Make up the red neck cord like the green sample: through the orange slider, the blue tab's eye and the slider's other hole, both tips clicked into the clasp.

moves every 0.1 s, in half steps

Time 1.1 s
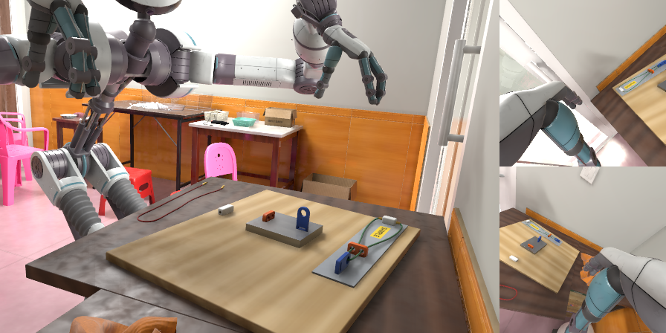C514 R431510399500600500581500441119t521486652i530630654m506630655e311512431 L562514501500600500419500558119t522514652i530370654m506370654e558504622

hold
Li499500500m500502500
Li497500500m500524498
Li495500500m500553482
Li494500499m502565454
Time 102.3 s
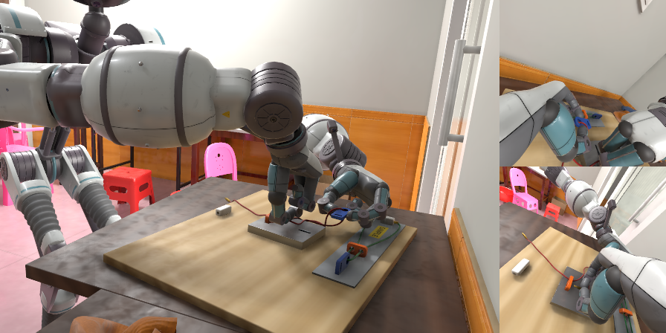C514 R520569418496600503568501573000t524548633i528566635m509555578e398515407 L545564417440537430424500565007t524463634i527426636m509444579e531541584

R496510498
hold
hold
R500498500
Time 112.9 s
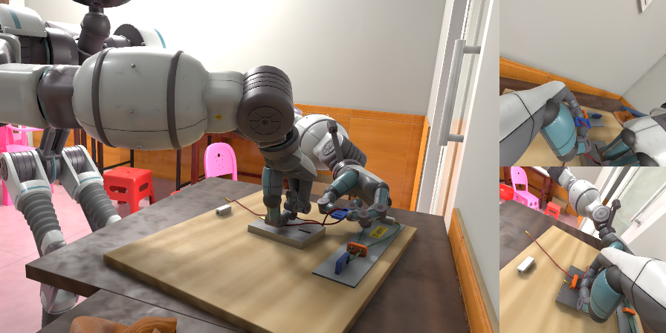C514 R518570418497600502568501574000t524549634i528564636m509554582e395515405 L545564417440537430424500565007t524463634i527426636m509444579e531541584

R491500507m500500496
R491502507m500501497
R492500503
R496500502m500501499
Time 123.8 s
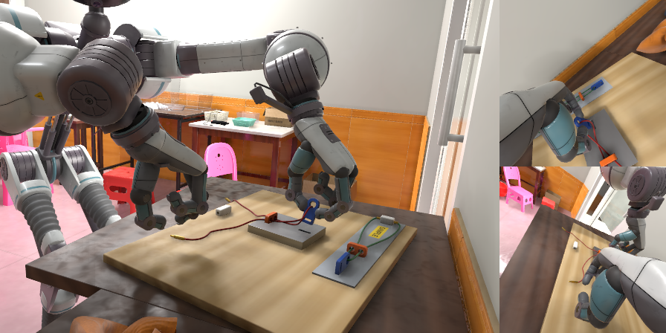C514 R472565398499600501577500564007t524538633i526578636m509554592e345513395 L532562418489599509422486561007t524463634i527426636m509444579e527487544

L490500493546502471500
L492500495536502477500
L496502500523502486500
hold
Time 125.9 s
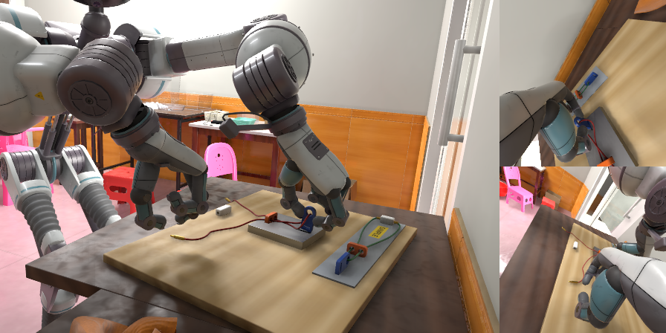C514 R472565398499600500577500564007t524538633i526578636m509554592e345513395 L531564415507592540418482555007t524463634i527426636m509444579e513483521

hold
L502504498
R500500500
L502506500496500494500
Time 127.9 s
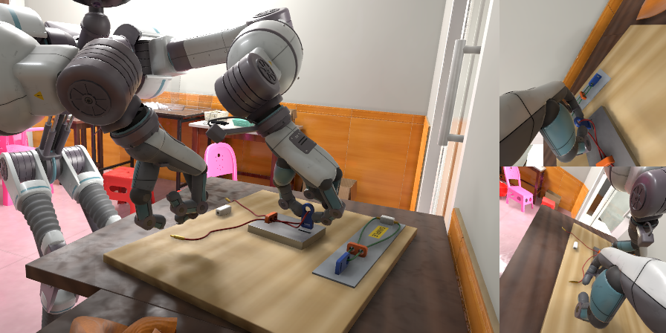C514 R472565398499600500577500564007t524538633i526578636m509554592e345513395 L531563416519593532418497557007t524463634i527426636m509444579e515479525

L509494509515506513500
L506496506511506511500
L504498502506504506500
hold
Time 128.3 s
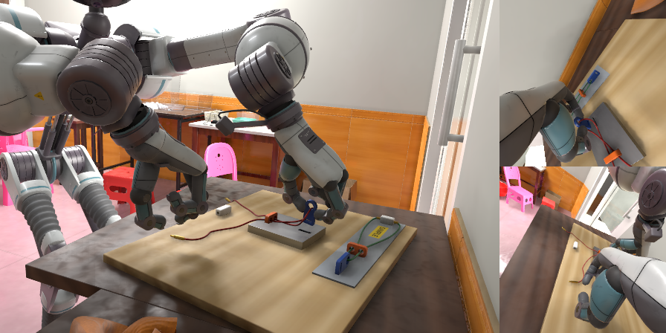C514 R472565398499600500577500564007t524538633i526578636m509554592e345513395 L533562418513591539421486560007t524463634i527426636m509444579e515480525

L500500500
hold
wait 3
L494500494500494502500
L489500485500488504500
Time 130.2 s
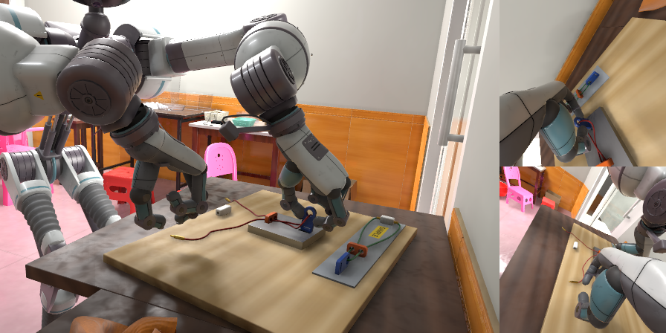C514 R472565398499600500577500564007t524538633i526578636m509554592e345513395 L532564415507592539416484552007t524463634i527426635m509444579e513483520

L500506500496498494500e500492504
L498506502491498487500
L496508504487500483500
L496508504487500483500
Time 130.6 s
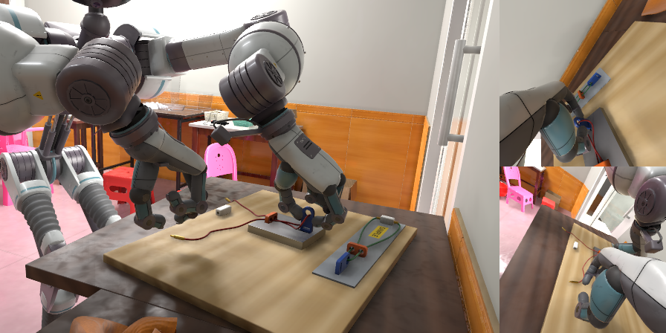C514 R472565398499600500577500564007t524538633i526578636m509554592e345513395 L531564415515593533415495553008t523463634i527426635m509444579e513481522

L496510504489500483500
L496510504491500485500
L496508502495500492500
hold
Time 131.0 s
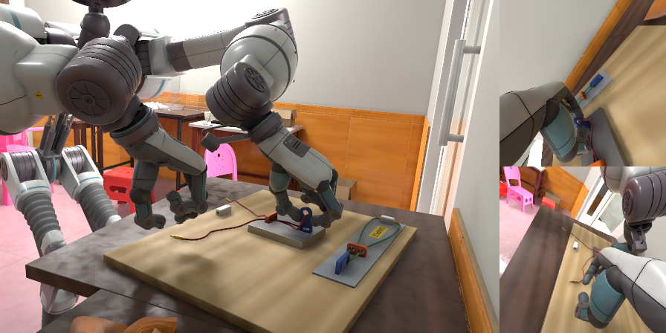C514 R472565398499600500577500564007t524538633i526578636m509554592e345513395 L531565415522593528415505552008t523463634i527426635m509444579e514480524

L500508500500500500500
hold
hold
L500498500e496490498
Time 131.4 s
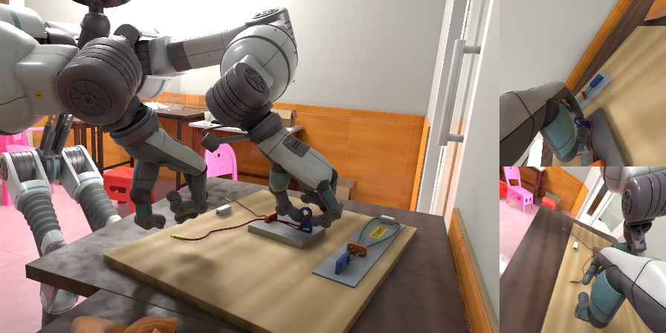C514 R472565398499600500577500564007t524538633i526578636m509554592e345513395 L531565415523594527415505553008t523463634i527426635m509444579e514480524

L502492500502500500500
L502488502506500502500
L504490504512500507500
L508490505517500511500
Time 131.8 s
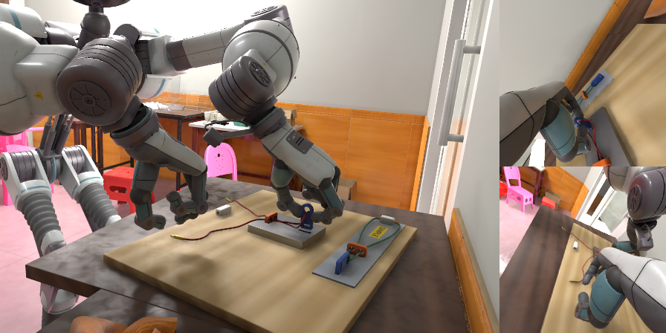C514 R472565398499600500577500564007t524538633i526578636m509554592e345513395 L531563416520593532415500553007t524463634i527426635m509444579e513478523

L510494505523502514500
L508494505521502512500
L506496504515500509500
L502498504510500505500
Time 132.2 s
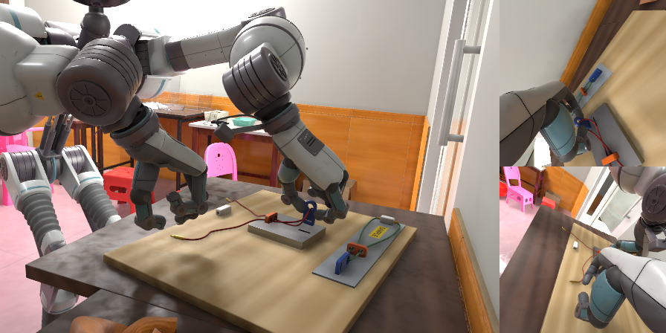C514 R472565398499600500577500564007t524538633i526578636m509554592e345513395 L532562418513589544416486552007t524463634i527426635m509444579e511480520

hold
L500500500
hold
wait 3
L495500492498496504500
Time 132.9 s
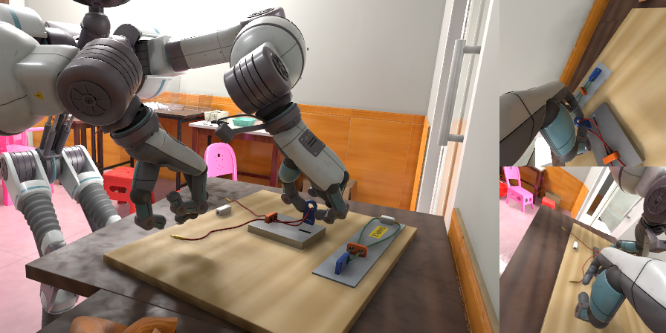C514 R472565398499600500577500564007t524538633i526578636m509554592e345513395 L532561418513588545416486552007t524463634i527426635m509444579e511480519

L487500485498494506500
L485502481498492506500
L487504485498494506500e489500487
L495504492498496504500e494498496
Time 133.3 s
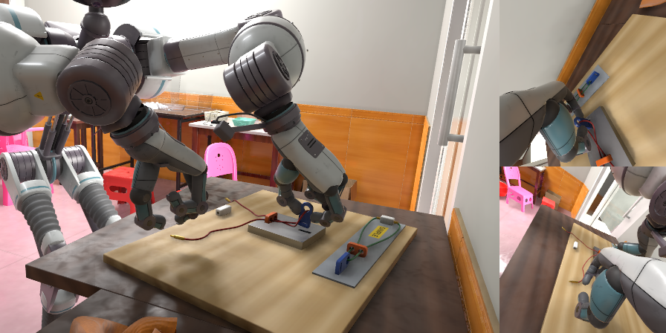C514 R472565398499600500577500564007t524538633i526578636m509554592e345513395 L530562415507590544414483549007t524463634i527426635m509444579e509482517

L502504498
L506506502
L506506502
L504506502
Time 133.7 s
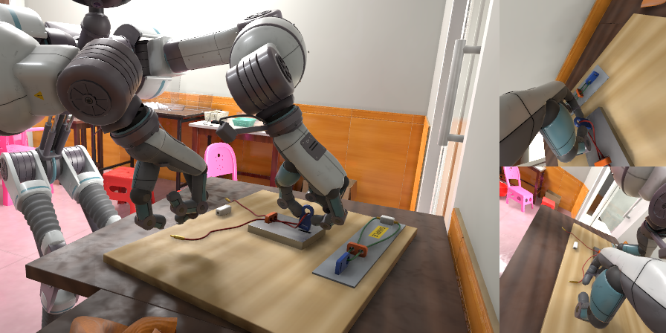C514 R472565398499600500577500564007t524538633i526578636m509554592e345513395 L530563415506590543414483548007t524463634i527426635m509444579e509482517

L504506502
L504506502
hold
L502504498
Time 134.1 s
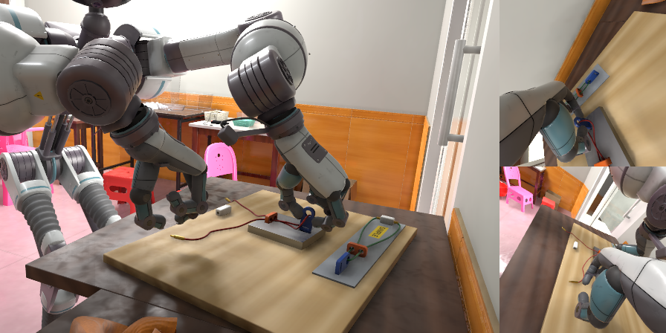C514 R472565398499600500577500564007t524538633i526578636m509554592e345513395 L531564415506590543414483548007t524463634i527426635m509444579e510483517

Lt502493497
L500504500496500494500
L498504502491500487500
L496504504487500483500
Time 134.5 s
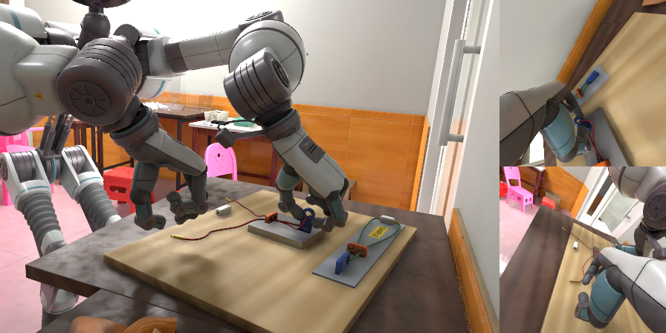C514 R472565398499600500577500564007t524538633i526578636m509554592e345513395 L531564415510591541414487549007t524463633i527426635m509444579e510482518

L496506506485500483500
L496506506487500483500
L496506504489500485500
L496504502
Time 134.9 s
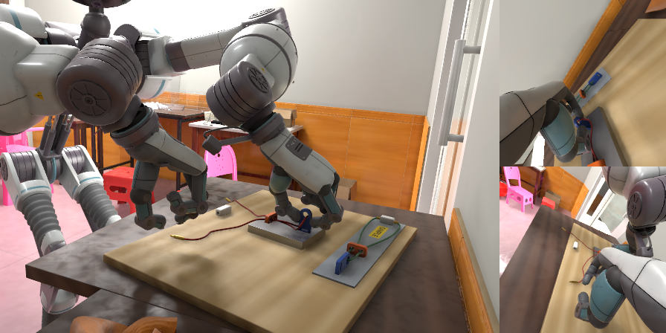C514 R472565398499600500577500564007t524538633i526578636m509554592e345513395 L530565415521592532413502550007t524463633i527426635m509444579e512480521

Le498496498
hold
hold
hold
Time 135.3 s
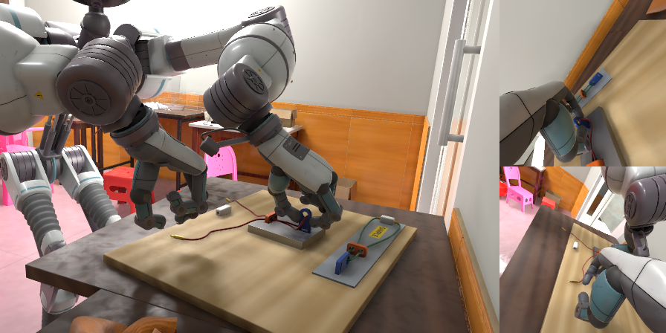C514 R472565398499600500577500564007t524538633i526578636m509554592e345513395 L530565416522592532413503550007t523462633i527426635m509444579e512479521

hold
Lt502495498i500505498
Lt501498500i500502500
Lt500501500i500499500
hold
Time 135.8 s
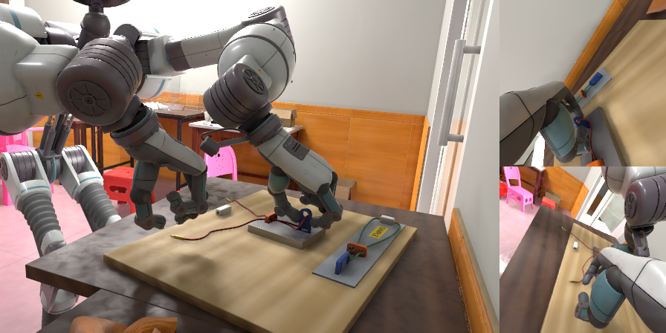C514 R472565398499600500577500564007t524538633i526578636m509554592e345513395 L530565416522592532413503550009t523464633i527425636m509444579e512479521

Lt500501500i500499500
hold
Lt501503500i500497500
Lt501507500i499491499m500501504
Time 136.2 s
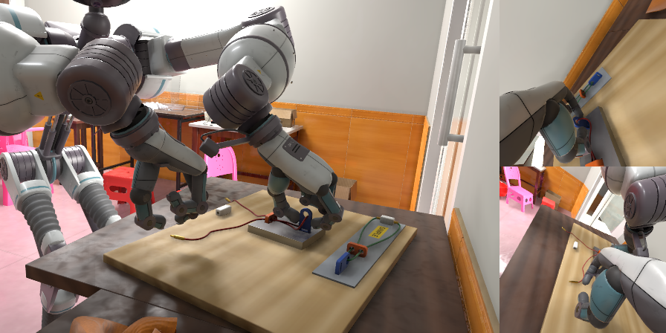C514 R472565398499600500577500564007t524538633i526578636m509554592e345513395 L530566415521592532413503549011t523465633i527423636m509444579e512479521

Lt501508501i499489499m500502508
Lt501504500i499494500m500502509
Lt500499500m499500508
Lm499500506
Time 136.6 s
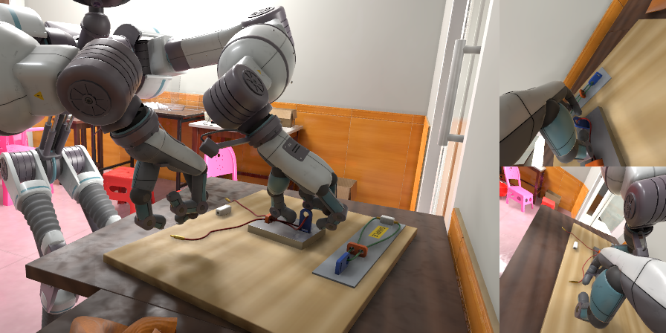C514 R472565398499600500577500564007t524538633i526578636m509554592e345513395 L530566416522592532413503549020t524471633i525414635m509446589e512479521

Lt500498500
Lm500500503
L500500500m500499503
L502486500
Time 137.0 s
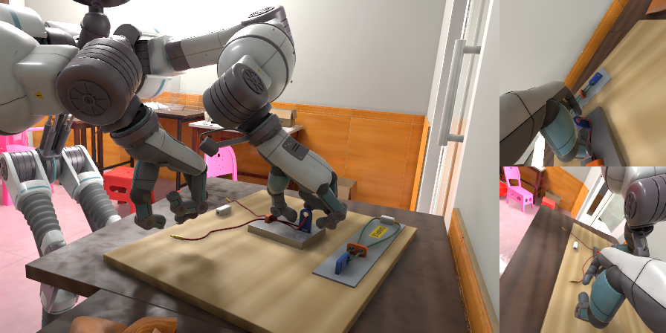C514 R472565398499600500577500564007t524538633i526578636m509554592e345513395 L530565416522592532413503550019t524469633i525414635m508446593e512479521

L502472500
L500460500
L500462502m500500499e496476502
L500464506498500502500
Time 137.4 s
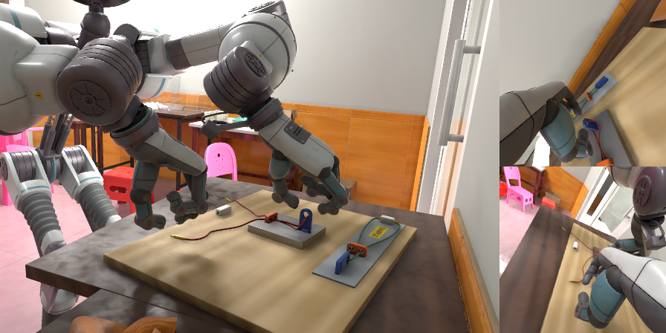C514 R472565398499600500577500564007t524538633i526578636m509554592e345513395 L530558416522592532413503550019t524469633i525414635m508445593e512476522

L499466512492500505500
L500466528479504515500
L501462544464508523500
L499460562454510531500e581498654
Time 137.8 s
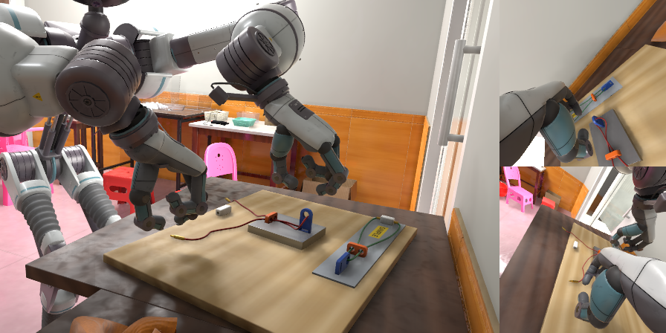C514 R472565398499600501577500564007t524538633i526578636m509554592e345513395 L529551421512598514415503552019t524469633i525414635m508445593e519473535

L497464570449510534500e578512672
L491474574449512538500e569534678
L487488573449512542500e559558679
Re502498500 L485498573449512542500e545572676
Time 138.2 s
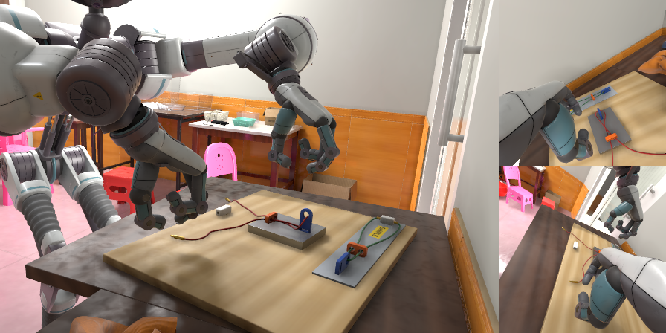C514 R472565398499600500577500564007t524538633i526578636m509554592e345513395 L526546434487597479419501558019t524469633i525414635m508445593e533478570

L484506575451512543500e530578669
L482510575453512543500e516584662
L483510569455512541500e504578643
L486510555461508533500e496562612
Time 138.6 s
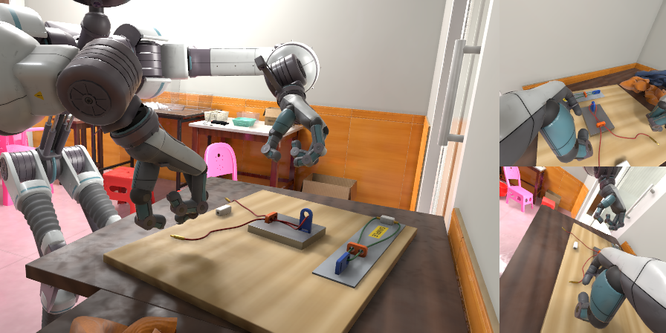C514 R472565398499600500577500564007t524538633i526578636m509554592e345513395 L522547446463582456423500564019t524469633i525414635m508445593e537493601

L489506539472506524500
L492504522485504513500
L497504508494502506500
hold
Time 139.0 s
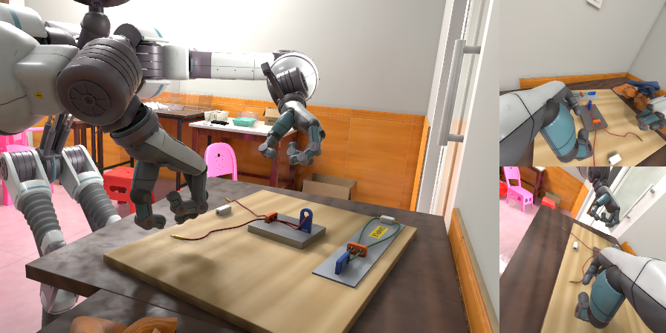C514 R472565398499600500577500564007t524538633i526578636m509554592e345513395 L520547451454571447425501566019t524469633i525414635m508445593e536499611

L500502498
hold
Lt500501501i499499502
Lt501508510i498490512
Lt500522518i496474518
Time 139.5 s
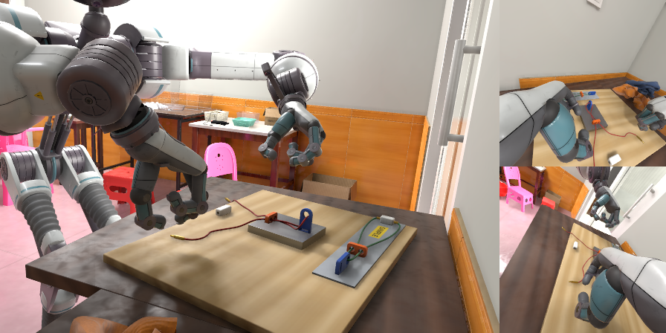C514 R472565398499600500577500564007t524538633i526578636m509554592e345513395 L520547450454571447425500566023t524472637i524410641m508445593e536499611

Lt499535517i498466514
Lt499534507i499472504
Lt497521500
Lt498510498i500494498
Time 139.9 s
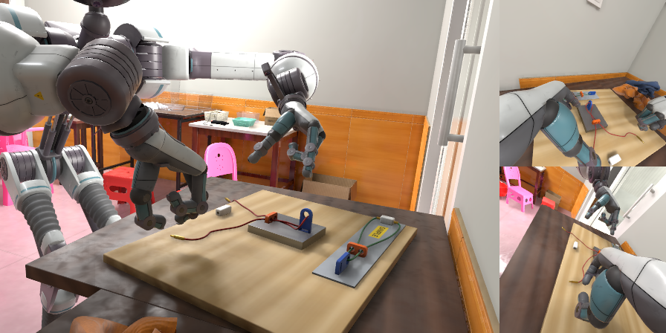C514 R472565398499600500577500564007t524538633i526578636m509554592e345513395 L520548450454571447425500566078t524508653i522374654m508445593e536499611

Li500497499
hold
hold
R510502507500490500500 L488506499500508504500t500492501i500510502
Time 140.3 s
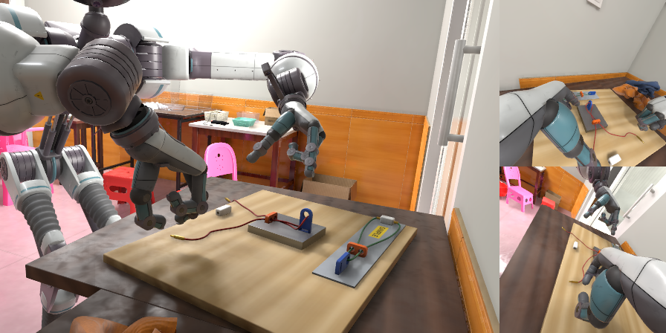C514 R472565398499600500577500564007t524538633i526578636m509554592e345513395 L520548450453571447425500566085t522514652i521371653m508445593e536499611

R519506511500478500500 L476510498498516506500t500489502i500513502
R529512518500466500500e556506502 L472512498496522506500t500487501i500514501
R533514520500462500500e566502503 L474510498495522508500t500489500i500511500
R529510518500466500500e560504504 L472510496495522508500t500489500i500510500
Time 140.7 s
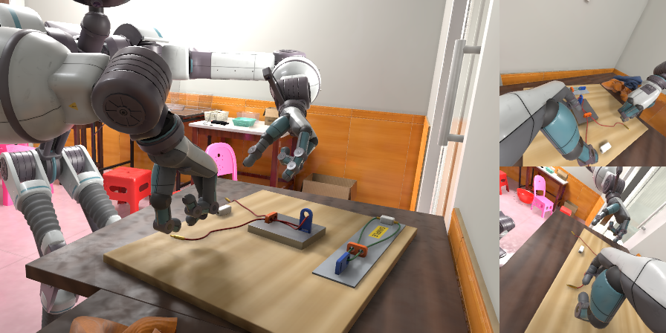C514 R477567402500600501560500580007t524538633i526578636m509554592e355514395 L514550450443567453435499576060t522497653i522389654m508445593e537499610

R521506514500474500500 L470508496495522508500t500490500i500510500
R512504507500484500500 L470510498496522506500t500489500i500510500
L470510498495522508500t500489500i500511500
L470510498495522508500t499490500i500511500
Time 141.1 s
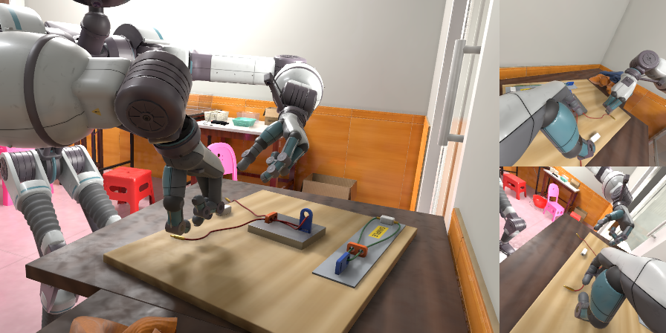C514 R480568403500600501552500586007t524538633i526578636m509554592e361515396 L508552450433563460448498585040t522484653i522403655m508445593e537503608

L472508496495522508500t500490500i501511500
L470510496496522506500t500491500i501511500
L470510496493522508500t500491500i500505500
L472512496493522508500t500490500i500505500
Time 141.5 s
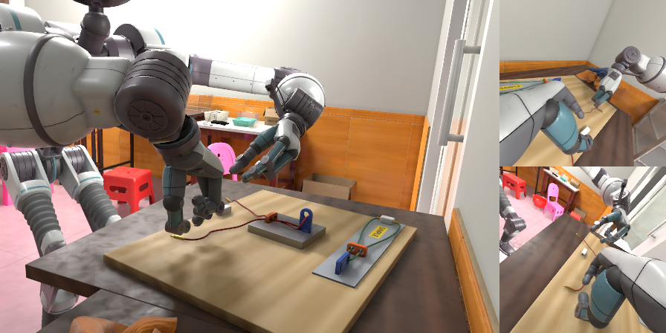C514 R480568403500600500552500585007t524538633i526578636m509554592e361515396 L501553449425558469462500592023t521473653i522413655m508445593e537513605

L476516496495520508500t500500499i500502500
L480516495498514506500t500498499i501508499m500500498e497528482
L486516495t500499500i500502500m500501500
L492516495t500499500m500500501
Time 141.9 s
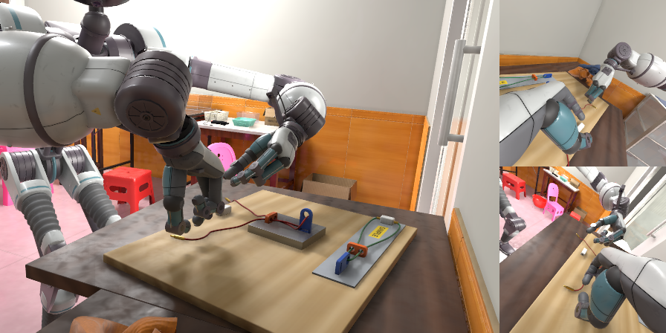C514 R480568403500600500552500585007t524538633i526578636m509554592e361515396 L498557448421556475469500595017t521470653i523418654m508446592e536520602

L494518498t500495500i500503500m500500499
L494518496t500499500i500499500m500500501
L496518496t500499500i500501500m500500501
L496518494i500498500
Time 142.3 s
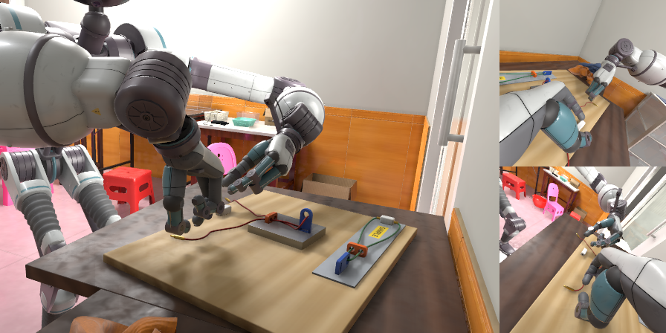C514 R480568403500600501552500585007t524538633i526578636m509554592e361515396 L497560448421556474469500595016t521468653i523418655m508446593e536522601

L496516496t500499500
L496510498
hold
hold
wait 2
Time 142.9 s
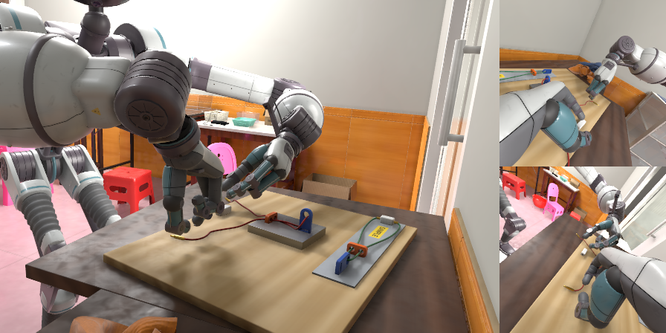C514 R480568403500600500552500585007t524538633i526578636m509554592e361515396 L496562447421556474469500595015t522467653i523417655m508446593e536523600

R485508507
R475518514500498500500
R475526514500496500500
R487526509
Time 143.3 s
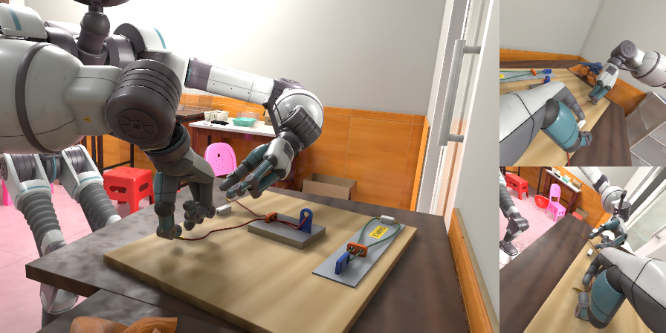C514 R476571406500600500551500586007t524538633i526578636m509554592e357516396 L496562447421556474469500595015t522467653i523417655m508446593e536523600

R496522504
R500516500
R500508500
hold
hold
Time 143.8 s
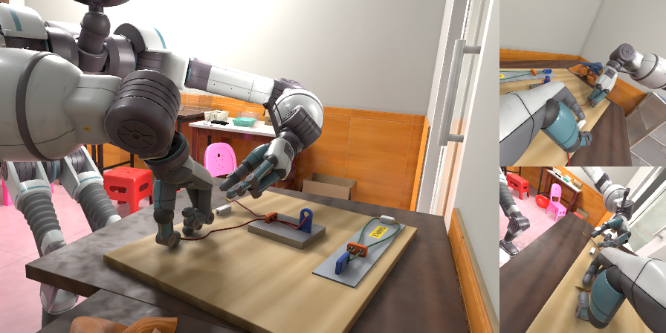C514 R475574406500600501551500586007t524538633i527578635m509554592e357518396 L496562447421556474469500595015t522467653i523417655m508446593e536523600

Ri499501500
hold
Rt501502500i500499500
R500500500t500505500i500496501
Rt500505500
Rt500504500i501495500
